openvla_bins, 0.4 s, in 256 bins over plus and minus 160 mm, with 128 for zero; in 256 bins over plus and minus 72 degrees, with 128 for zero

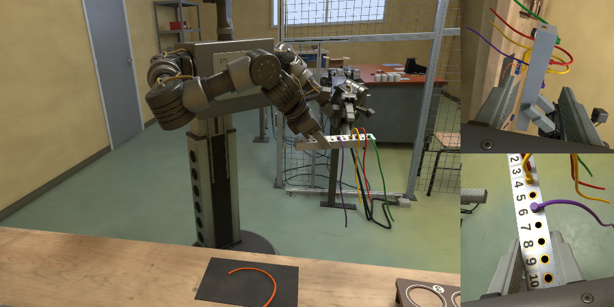R 261 -35 886, 66 60 46, 5 57 -82, 30. L 356 -80 955, -21 57 -79, -4 -81 -58, 50. Camera 494, -5 -93 -36

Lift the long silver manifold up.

133 127 129 129 128 128 1 128 128 128 128 128 128 116
